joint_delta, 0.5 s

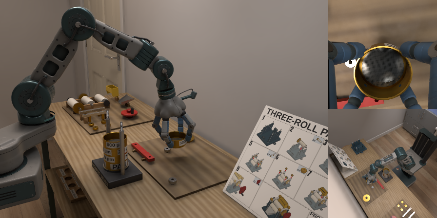R joints -37 56 27 99 -2 41 127, 631 -44 102, 21 -5 -98, -80 -58 -15, 74, tips 0 -45 157, 46 0 157, 0 48 157, -47 0 158. Torso joints 592. Base. Camera 77 -904 562, 48 82 -33, 87 -50 1

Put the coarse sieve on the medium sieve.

R420602243655513475430485t500516496i477500492m500475493r525500492 B500500500
